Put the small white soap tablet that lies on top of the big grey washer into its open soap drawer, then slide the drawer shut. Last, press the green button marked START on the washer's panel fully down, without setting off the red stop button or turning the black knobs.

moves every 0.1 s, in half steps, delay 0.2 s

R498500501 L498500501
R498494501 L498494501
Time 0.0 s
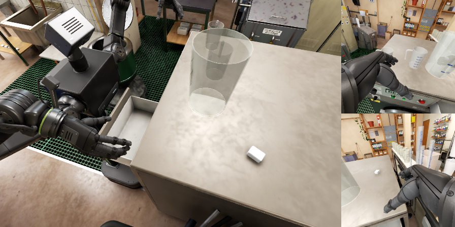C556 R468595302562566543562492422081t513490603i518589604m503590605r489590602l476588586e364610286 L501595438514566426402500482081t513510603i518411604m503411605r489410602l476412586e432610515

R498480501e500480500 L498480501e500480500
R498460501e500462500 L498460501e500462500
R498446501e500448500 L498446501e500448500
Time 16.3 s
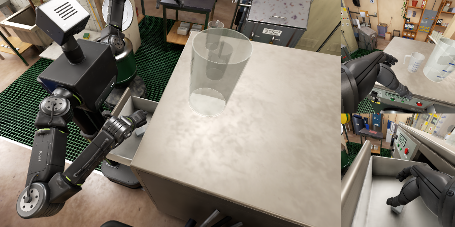C556 R461661357476592531571495570058t513504605i520574606m506575606r492534555l482532549e408643272 L501583438514566426402500482081t513510603i518411604m503411605r489410602l476412586e432599514

R462404554482458491500e592434529 Le500498500
R453416556482460491500e575412533
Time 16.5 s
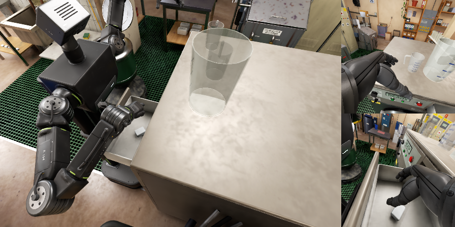C556 R458652361475594524562497578058t513504605i520574606m506575606r492534555l482533550e416640274 L501583438514566426402500482081t513510603i518411604m503411605r489410602l476412586e432599514

R444428555480460490500e558396532
R439450554476460492500e552398539
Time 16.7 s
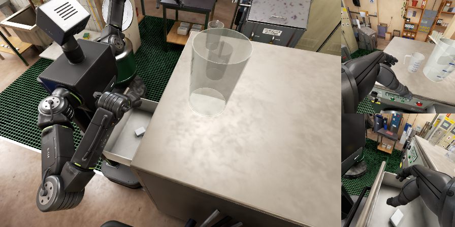C556 R455645365476596515552499585058t513504605i520574606m506575606r492534555l482533550e424633277 L501583438514566426402500482081t513510603i518411604m503411605r489410602l476412586e432599515

R437472548474462492500e542404542
R440498542472464493500e535416541
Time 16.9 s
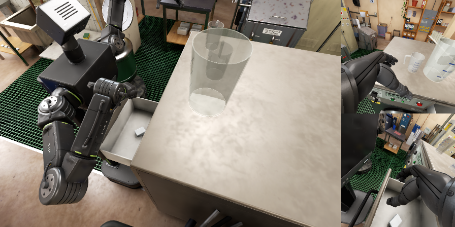C556 R450640369477597506542504591058t513504605i520574606m506575606r492534555l482533550e428624280 L501583438514566426402500482081t513510603i518411604m503411605r489410602l476412586e432599515

R447520532472466493500e529428542
R458534523472470493500e523438538
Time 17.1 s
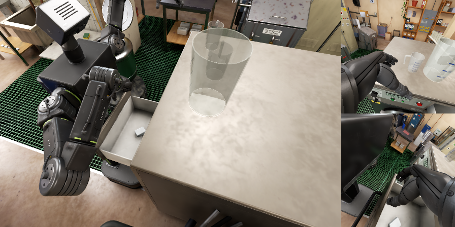C556 R445639373479598496532511594058t513504605i520574606m506575606r492534555l482533550e431616284 L501583439514566426402500482081t513510603i518411604m503411605r489410602l476412586e432599515

R469542515475476494500e516446534
R479540508478480495500e512454530
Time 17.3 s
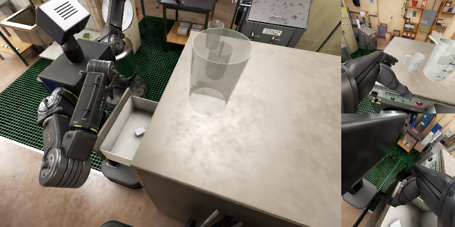C556 R441641375482597485523518595058t513504605i520574606m506575606r492534555l482533550e434610287 L501583439514566426402500482081t513510603i518411604m503411605r489410602l476412586e432599515

R486534502482484495500e508464525
R488524499488488497500e506476517
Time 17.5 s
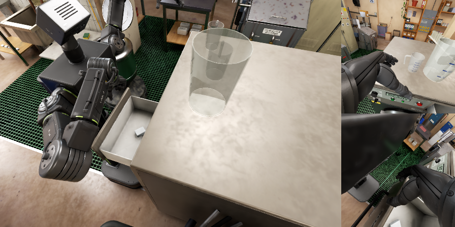C556 R440645376485596478518525595058t513504605i520574606m506575606r492534555l482533550e435606290 L501583439514566426402500482081t513510603i518411604m503411605r489410602l476412586e432599514

hold
hold
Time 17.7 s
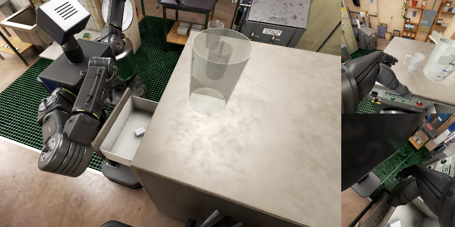C556 R439647376487595473514529595058t513504605i520574606m506575606r492534555l482533550e435604292 L501583439514566426402500482081t513510603i518411604m503411605r489410602l476412586e432599514

hold
hold
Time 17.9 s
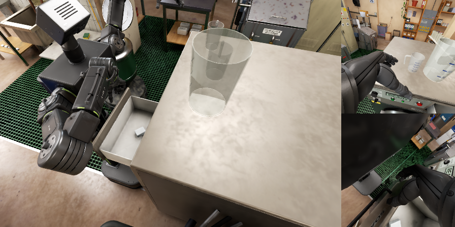C556 R439648376487595472513530594058t513504605i520574606m506575606r492534555l482533550e436603292 L501583439514566426402500482081t513510603i518411604m503411605r489410602l476412586e432599515

hold
R509504496499500494500
R522508490499498489500
R536512483500494482500
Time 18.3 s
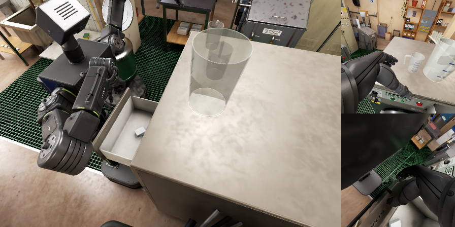C556 R439648375487595472513530595058t513504605i520574606m506575606r492534555l482533550e435603292 L501583438514566426402500482081t513510603i518411604m503411605r489410602l476412586e432599515

R547512478500492478500
R564510472499492470500e476500483
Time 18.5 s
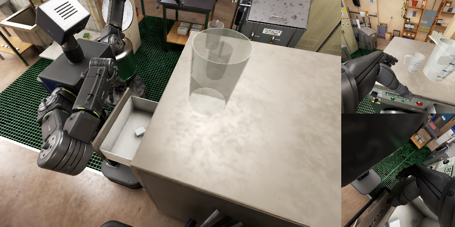C556 R441649375491595471513530594058t513504605i520574606m506575606r492534555l482533550e435604291 L501583439514566426402500482081t513510603i518411604m503411605r489410602l476412586e432599515

R578510465499492461500e466494481
R591510459496492455500t499503500m499499500e467500478
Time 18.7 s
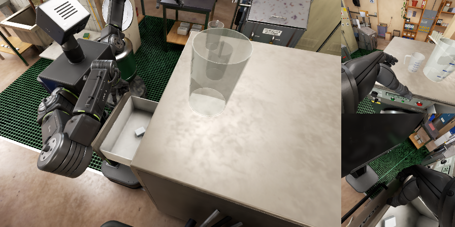C556 R446650373498596471513529595059t513503604i520574606m506575606r492534555l482533550e434605290 L501583439514566426402500482081t513510603i518411604m503411605r489410602l476412586e432599515

R596510456496494455500e476514478
R596510454496498460500t501511501i500497500m500496499r500500499l500500499e484520481
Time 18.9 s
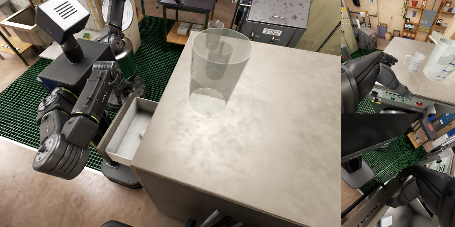C556 R453650371509595470514528595061t512501604i520574606m506575606r492534555l482533550e431604288 L500583439514566426402500482081t513510603i518411604m503411605r489410602l476412586e432599515

R592510456496502464500t503518500i499494500m500493499r500500497l500500498
R580508464496502469500t504504501i500501500m500501500r500500501l501500500
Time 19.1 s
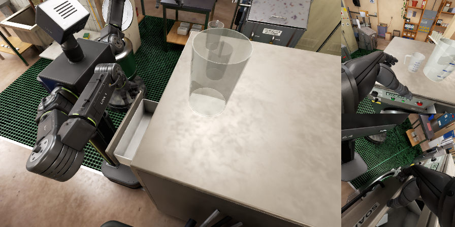C556 R462650368521593469516528595061t509501604i520574606m505574606r492534555l482533550e430605287 L500583439514566426402500482081t513510603i518411604m503411605r489410602l476412586e432599514

R566508471497502475500t507503501r500500501l500500501
R552508479497502479500t508502501
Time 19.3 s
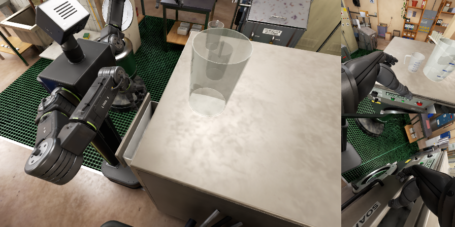C556 R470650364530589467519528594054t507504604i520570606m505570605r492534554l482533549e430606286 L500583439514566426402500482081t513510603i518411604m503411605r489410602l476412586e432599514

R541506483498502483500t508502501
R531504485498502487500t507504501
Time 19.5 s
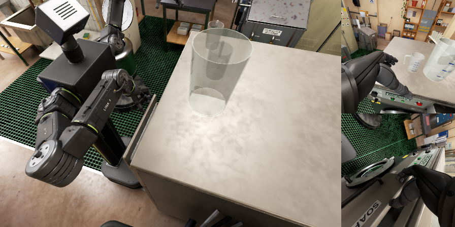C556 R475650362536587465522528593058t509503604i520574606m505573605r492534555l482533550e430607286 L500583439514566426402500482081t513510603i518411604m503411605r489410602l476412586e432599514

R521504488499500489500t507504501
R513502489t506505500
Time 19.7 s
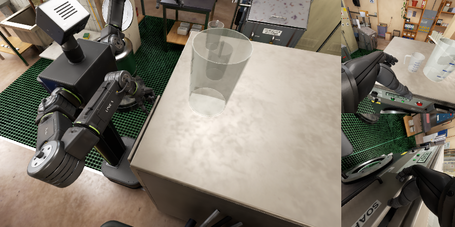C556 R479651361540584464524528593059t511502604i520574606m505574605r492534555l482533550e430608286 L501583439514566426402500482081t513510603i518411604m503411605r489410602l476412586e432599514

Rt500501500
Rt496499500
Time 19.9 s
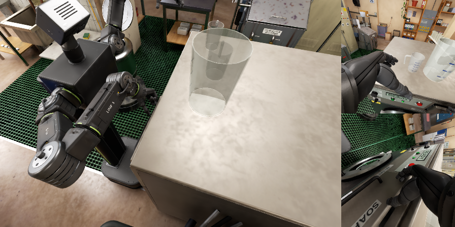C556 R481651360542583464524528593057t516505605i520574606m506574605r492534555l482533550e430608286 L501583439514566426402500482081t513510603i518411604m503411605r489410602l476412586e432599514

R497500499t496498500
hold
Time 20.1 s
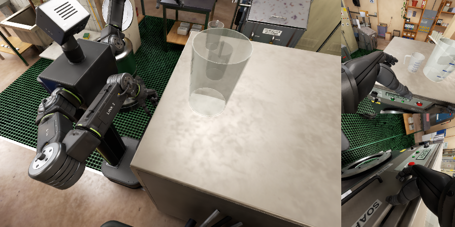C556 R482651360543583464524528593056t516506605i520574606m506575605r492534555l482533550e430609286 L501583438514566426402500482081t513510603i518411604m503411605r489410602l476412586e432599514

hold
R492500526500498496500m499499500
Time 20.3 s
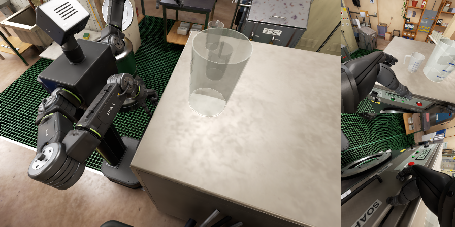C556 R481651360543583464524528593057t513505605i520574606m506575605r492534555l482533550e430609286 L501583439514566426402500482081t513510603i518411604m503411605r489410602l476412586e432599514

R487504555499494489500
R486508587499490485500e555470554
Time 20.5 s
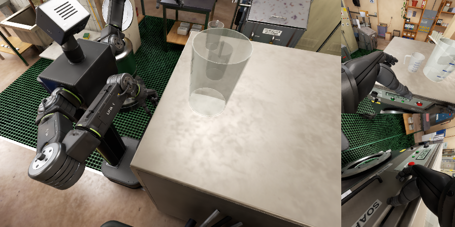C556 R481651360543583464524528593057t513505605i520574606m505574605r492534555l482533550e431608286 L501583438514566426402500482081t513510603i518411604m503411605r489410602l476412586e432599515

R490514604499488480500
R495520615499486479500
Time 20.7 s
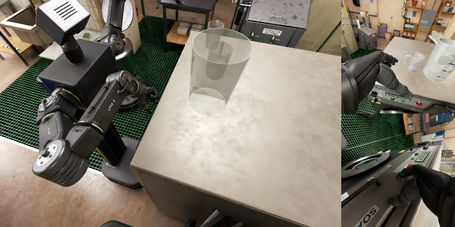C556 R481652367548581465523527593057t513505605i520574606m505574605r492534555l482533550e435606290 L501583438514566426402500482081t513510603i518411604m503411605r489410602l476412586e432599514

R502524619500486476500
R509528620500486471500
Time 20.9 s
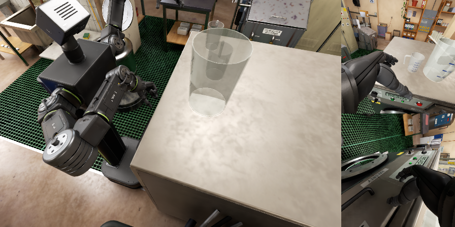C556 R481653376553577466522526594057t513505605i520574606m505574605r492534555l482533550e441604297 L501583438514566426402500482081t513510603i518411604m503411605r489410602l476412586e432599514

R515528619501486469500
R521528618501486466500
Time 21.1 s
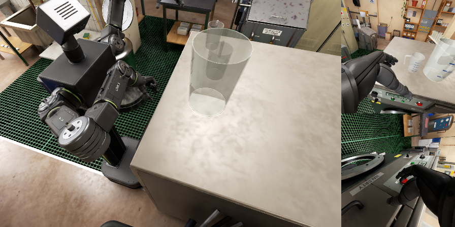C556 R482655387560573468520526595057t513505605i520574606m505574605r492534555l482533550e449603306 L501583439514566426402500482081t513510603i518411604m503411605r489410602l476412586e432599515

R526528619502486463500e564516620
R534528617502488462500e556526622
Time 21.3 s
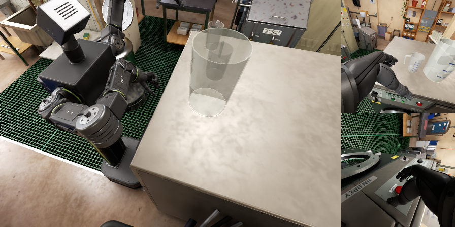C556 R484657397568567470519524595057t513505605i520574606m505574605r492534555l482533550e455603316 L501583439514566426402500482081t513510603i518411604m503411605r489410602l476412586e432599514

R540526612501490460500e554556614
R544522601501492460500e551584597
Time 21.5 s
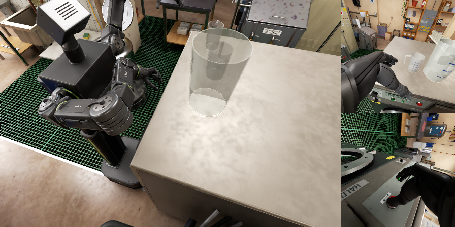C556 R487660407575560473518522596057t513505605i520574606m505574605r492534555l482533550e460605326 L501583439514566426402500482081t513510603i518411604m503411605r489410602l476412586e432599514

R542518588501494460500e543598581
R537516569501496464500e531594565
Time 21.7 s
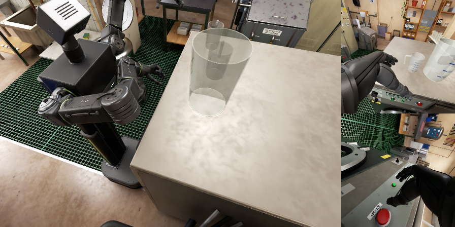C556 R491661416582551474518520596057t513505605i520574606m505574605r492534555l482533550e465611335 L501583439514566426402500482081t513510603i518411604m503411605r489410602l476412586e432599514

R529512551500498471500e520578550
R516506530499498480500e510550531
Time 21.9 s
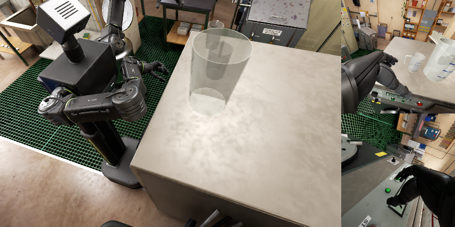C556 R495663423587542475519518597057t513505605i520574606m505574605r492534555l482533550e468619341 L501583439514566426402500482081t513510603i518411604m503411605r489410602l476412586e432598514

hold
hold
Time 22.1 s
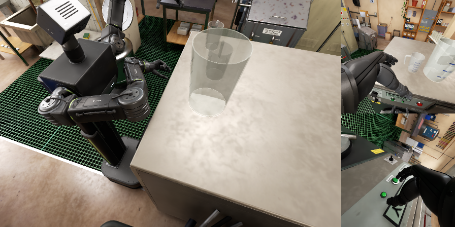C556 R497663427590536475520517597057t513505605i520574606m505574605r492534555l482533550e469624344 L501583439514566426402500482081t513510603i518411604m503411605r489410602l476412586e432598514

hold
R496500497500500500500
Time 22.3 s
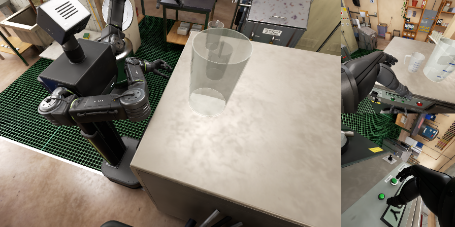C556 R498663427591534476520517597057t513505605i520574606m505574605r492534555l482533550e469625345 L501583439514566426402500482081t513510603i518411604m503411605r489410602l476412586e432598514

hold
Rt504502500i500503499m501501500
Rt524514499i501515497m500509501r500499506l501500501
